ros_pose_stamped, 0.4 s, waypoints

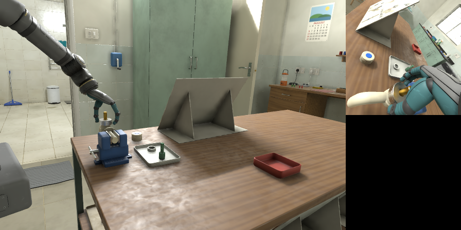R 459 91 117, 0 0 -100, 64 -77 0, 54, tips 12 6 105, 20 73 106, 6 72 106. Base. Camera 92 -649 350, 66 71 -25, 74 -68 4
pose: {position: {x: 0.4592, y: 0.0911, z: 0.1174}, orientation: {x: -0.941, y: -0.338, z: 0.001, w: 0.000}}
gripper: {position: 0.0541}
thumb: {thumb_x: 0.0124, thumb_y: 0.0059, thumb_z: 0.1046}
index: {index_x: 0.0204, index_y: 0.0727, index_z: 0.1056}
middle: {middle_x: 0.0056, middle_y: 0.0725, middle_z: 0.1059}
base: {forward: 0.0000, left: 0.0000, turn_left: 0.000}

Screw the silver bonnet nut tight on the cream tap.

pose: {position: {x: 0.4569, y: 0.0924, z: 0.1156}, orientation: {x: -0.729, y: -0.684, z: 0.001, w: 0.001}}
thumb: {thumb_x: 0.0122, thumb_y: 0.0060, thumb_z: 0.1046}
index: {index_x: 0.0204, index_y: 0.0725, index_z: 0.1056}
middle: {middle_x: 0.0057, middle_y: 0.0723, middle_z: 0.1058}
base: {forward: 0.0000, left: 0.0001, turn_left: 0.000}
